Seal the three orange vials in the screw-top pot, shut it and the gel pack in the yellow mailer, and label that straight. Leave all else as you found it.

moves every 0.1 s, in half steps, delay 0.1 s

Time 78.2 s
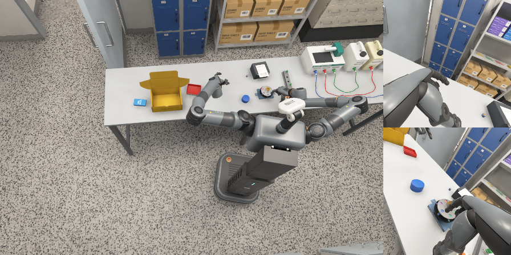C568 R672911482493600499439497580054t517498623i528594625m506544574r487540567e750814419 L571885502567560544561490422053t517501623i528407625m506456575r487460567e515813394

R451500488502462499500
R452500492502464499500
R453500494502464499500
R452498496502462499500
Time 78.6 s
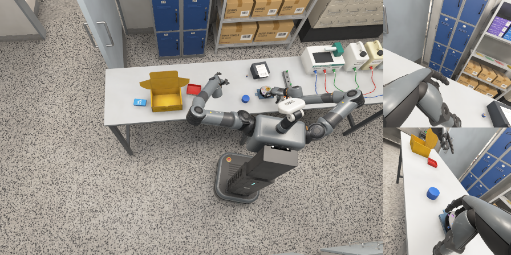C568 R661911480494600498420497559054t517498623i528594625m506544574r487540567e742810427 L571885502567560544561490422053t517501623i528407625m506456575r487460567e515813394

R452498498502462499500
R453500500500462500500
R452500503500462500500
R455498504502462499500
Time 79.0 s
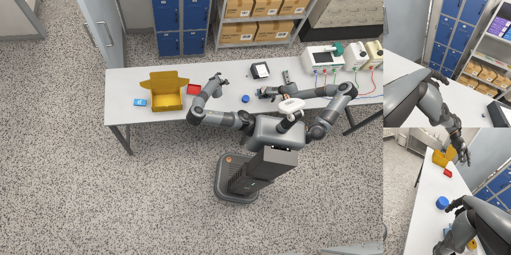C568 R652911480495600497407497537054t517498623i528594625m506544574r487540567e732805434 L571885503567560544561490422053t517501623i528407625m506456575r487460567e515813394

R455498504502462499500e441490530
R455500506502464499500e441498530
R454500508502462499500e438502529
R454500508502462499500
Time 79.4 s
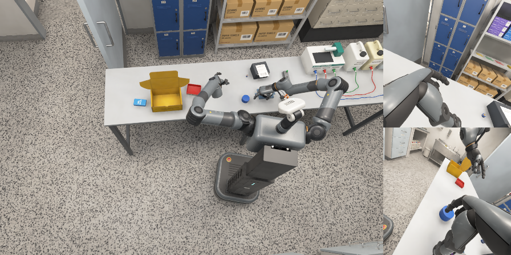C568 R642911481497600498401497510054t517498623i528594625m506544574r487540567e718803441 L571885503567560544561490422053t517501623i528407625m506456575r487460567e515813394

R455500510502464499500
R455500512502464499500
R455500512502462499500
R454500515502462499500e443526519
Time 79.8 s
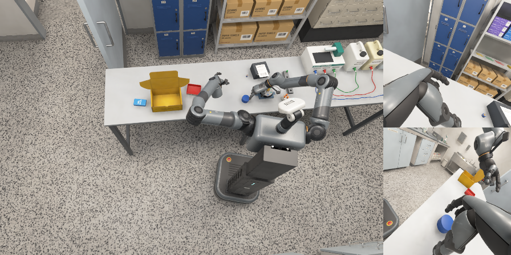C568 R631911484499600499403498478054t517498623i528594625m506544574r487540567e701805447 L571885503567560544561490422053t517501623i528407625m506456575r487460567e515812394

R456500514502464499500e451534518
R459500515502466499500e461540516
R466498512502470499500e469538514
R473498508500478500500e478534510
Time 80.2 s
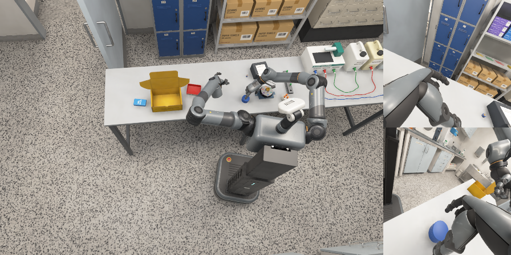C568 R622911487500600499410499456054t517498623i528594625m506544574r487540567e694811450 L570885503567560544561489422053t517501623i528407625m506456575r487460567e515813394

R486500503500488500500e489522506
R496500501
hold
hold
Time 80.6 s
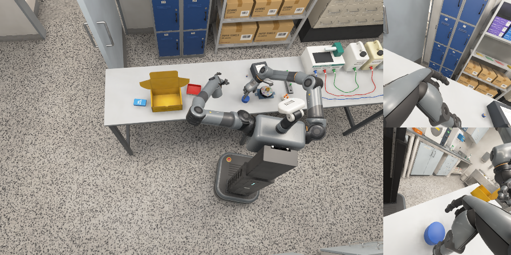C568 R620911488500600500414500449054t517498623i528594625m506544574r487540567e691816452 L570885503567560544561490422053t517501623i528407625m506456575r487460567e515813394

Ri500501500m500500501
Rt500497500i500504500m500501512
Rt500493500i501508500m500515535
Rt500491499i501510498m500537546
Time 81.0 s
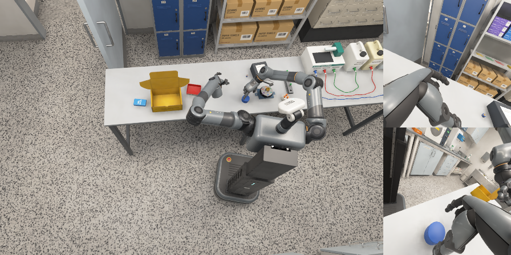C568 R620911488500600500414500449060t517495624i528598625m506545588r487540567e691816452 L570885503567560544561489422053t517501623i528407625m506456575r487460567e515813394

Rt500492498i501508498m500558537
Rm500545517
Rm500528502
Rm500513499
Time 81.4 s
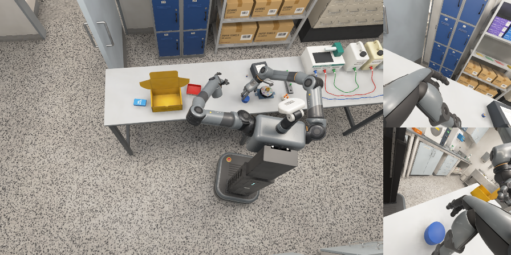C568 R620911488500600500414500449096t516488622i529606623m506600625r487540567e691816452 L571885503567560544561490422053t517501623i528407625m506456575r487460567e515813394

hold
hold
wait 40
R496528501t500512502i499490501m500494500
R492554501m500489500e498552511
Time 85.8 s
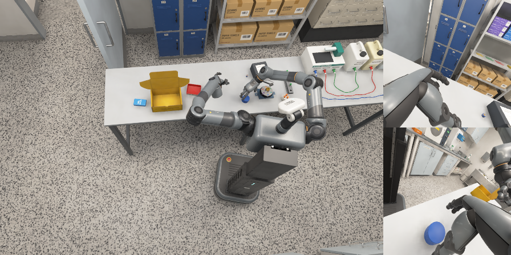C568 R620911488500600500414500449096t516488622i529606623m506607624r487540567e690818452 L571885502567560544561490422053t517501623i528407625m506456575r487460567e515813394

R492562501i499492501m500488500e500560511
R494556502i500496500m500495500
R496550500t500503500
R497540499t500501500m500498500e499540503
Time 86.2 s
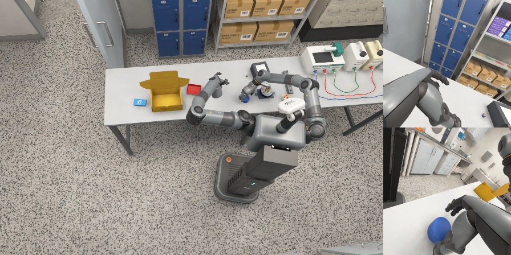C568 R618923488500600499414499449080t516499624i528596625m506596624r487540567e690827454 L571885503567560544561490422053t517501623i528407625m506456575r487460567e515812394

R499522498m500498500e507528502
R502508499t500499500
hold
Rt500503500i500496500m500497500
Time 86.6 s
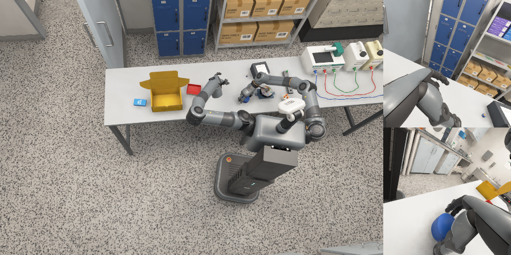C568 R618928488500600500414500449078t516500623i528594624m506594625r487540567e690833454 L571885503567560544561489422053t517501623i528407625m506456575r487460567e515813394

Rt500509500i499491500m500492500
Rt500513500i499487500m500488500
Rt500512500i499487500m500488500
Rt500511500i499487500m500488500
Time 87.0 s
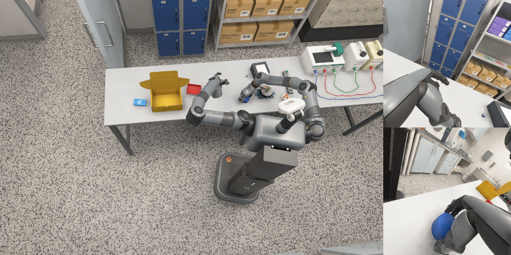C568 R618928488500600500414500449063t517507624i527586624m506587625r487540567e690833454 L570885503567560544561489422053t517501623i528407625m506456575r487460567e515813394

Rt500505500i500497500m500489500
Rt501510499i500496500m500497499r500500499
Rt502524497i499491499m500494498r500500497
Rt503534493i499485498m500489496
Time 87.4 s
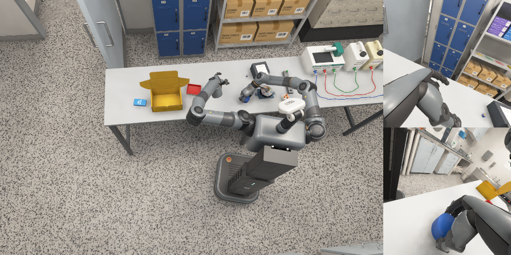C568 R618928488500600500414500449051t516511624i527579625m506579625r487540566e690833454 L571885503567560544561490422053t517501623i528407625m506456575r487460567e515813394

Rm500487496r500500497
Rt504534492i498481497m500483496r500500497
Rt504533492r500500497
Rr500500497
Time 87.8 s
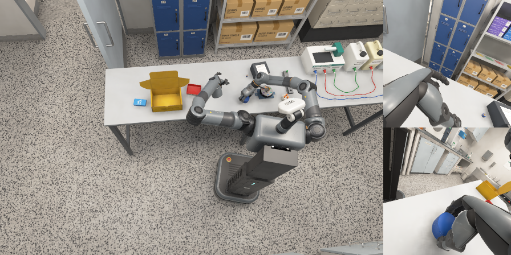C568 R618928488500600500414500449049t516514624i527580625m506580624r487540563e690833454 L571885503567560544561490422053t517501623i528407625m506456575r487460567e515813394

R500496500r500500497
R502472499500498500500
R511444500501496502500r500501497
R537428501500486506500
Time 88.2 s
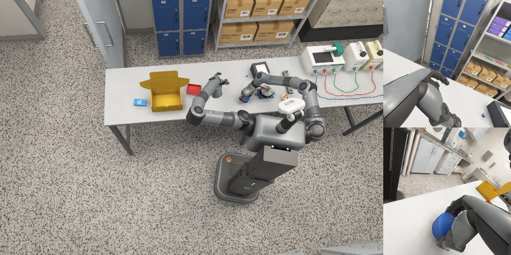C568 R618924488500600500415499448049t516514624i527579625m506580625r487540559e692828454 L570885503567560544561489422053t517501623i528407625m506456575r487460567e515813394

R564428500497474510500
R585444499496468512500r500501499
R596462501498466511500
R604480500501464508500
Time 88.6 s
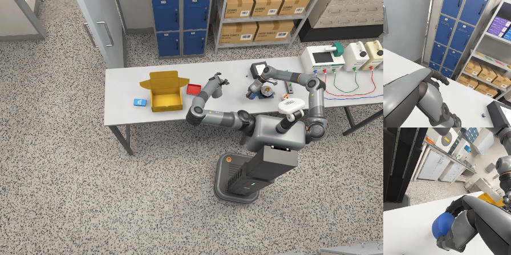C568 R632911488492600498426493433049t516514624i527580625m506580625r487542557e704822452 L570885502567560544561490422053t517501623i528407625m506456575r487460567e515813394

R608488498503464508500
R612490497501466504500
R614490498504470500500e551494483
R614490498505472496500e554498480
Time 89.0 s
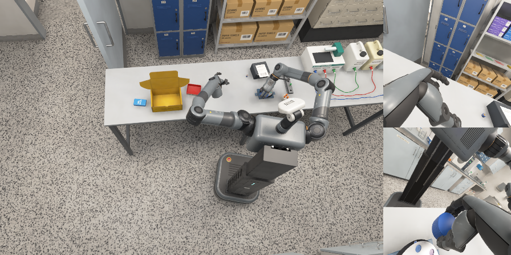C568 R655908488488599499445492417049t516514624i527579625m506580625r487542557e715820448 L570885503567560544561489422053t517501623i528407625m506456575r487460567e515813394

R612494497504474492500e548500480
R608506498502480489500
R600520499501484487500
R581530500500488487500e521522494
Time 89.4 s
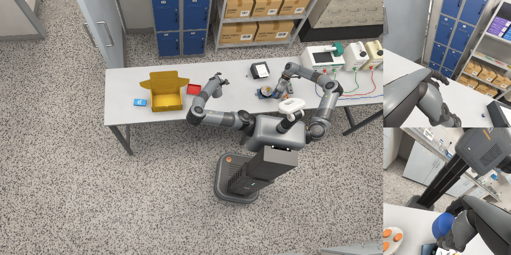C568 R676907487493600500459497409049t516514624i527579625m506580625r487542557e723820445 L571885502567560544561490422053t517501623i528407625m506456575r487460567e515813394

R559530499500492489500
R533520498t505533492r500501499
hold
R500500500499500498500
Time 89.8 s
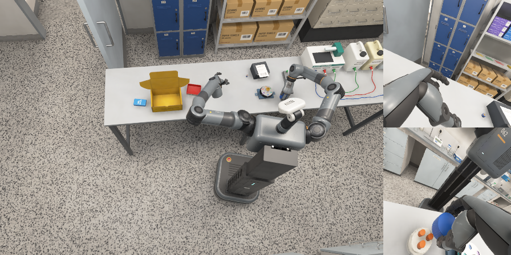C568 R690912487499600500464500407049t516514624i527580625m506580625r486542557e726823444 L571885503567560544561490422053t517501623i528407625m506456575r487460567e515813394

hold
hold
hold
R508502504505500492500
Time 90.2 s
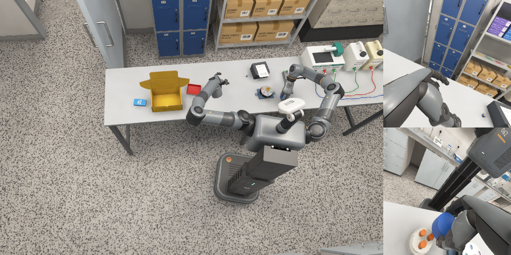C568 R690912487500600500464500407049t517514624i527580625m506579625r486543556e726823444 L570885503567560544561490422053t517501623i528407625m506456575r487460567e515813394

R514502508512500481500
R515500512516500475500e494484500
R517500513517500472500e494490502
R517504513514500475500e494490500
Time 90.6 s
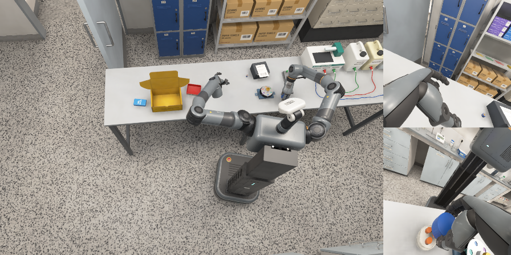C568 R693913489514599509465514407049t517514624i527580625m506579625r486543556e725820444 L571885502567560544561489422053t517501623i528407625m506456575r487460567e515813394

R512506510512500481500
R506514504507500489500
R500520500502500495500
R499522498
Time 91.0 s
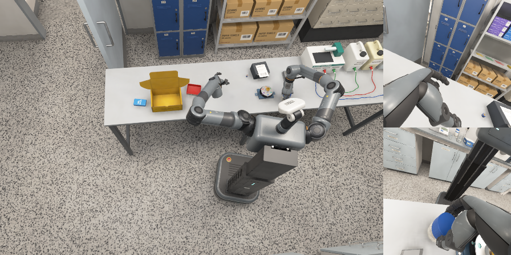C568 R695915491526595516467524409049t517514624i527580625m506579625r486543556e723820445 L571885503567560544561490422053t517501623i528407625m506456575r487460567e515813394

R497516499
R499514496
R499514498
R499512498
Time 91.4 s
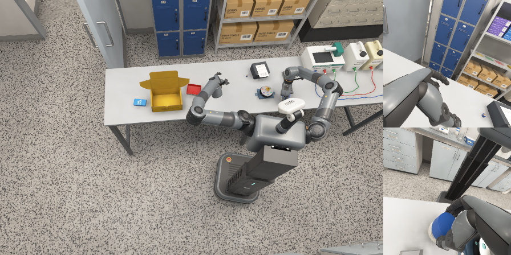C568 R695918491527595516467524409049t517514624i527580625m506579625r486543556e723821445 L571885503567560544561490422053t517501623i528407625m506456575r487460567e515813394

R500510500
hold
hold
hold
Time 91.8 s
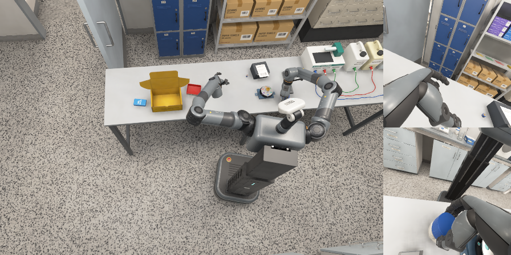C568 R695920491527595516467524409049t517514624i527580625m506579625r486543556e722822446 L571885503567560544561490422053t517501623i528407625m506456575r487460567e515813394

R500502500
R500506500
hold
hold
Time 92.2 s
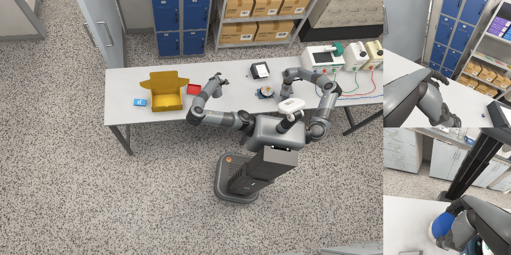C568 R695921491527595516467525409049t517514624i527579625m506579625r486543556e722823446 L570885502567560544561490422053t517501623i528407625m506456575r487460567e515813394

hold
R500498500
R502494499
R505494502
R508496505
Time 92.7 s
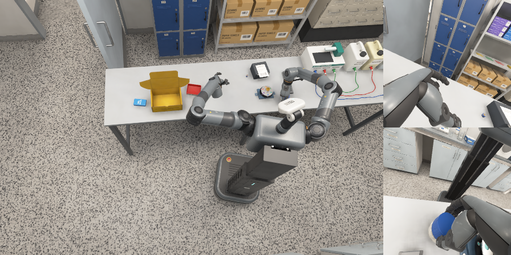C568 R695920491527595516467524409049t517514624i527580625m506579625r486543556e723822446 L571885503567560544561490422053t517501623i528407625m506456575r487460567e515813394

R508498505
R510500505501500502500t502534492m500484496
R510500505496500508500
R508500505490500514500
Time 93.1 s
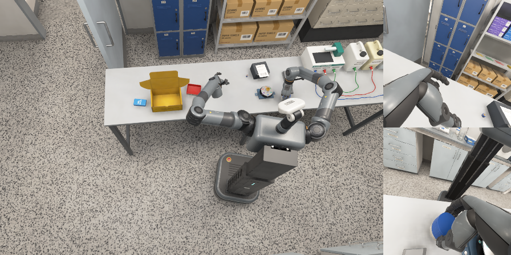C568 R697920492524596515467523408049t516514624i527579625m506579625r486543556e724823445 L570885502567560544561490422053t517501623i528407625m506456575r487460567e515813394

R508502505489500517500
R508502505490500519500
R508504504489500517500
R506504504489500517500
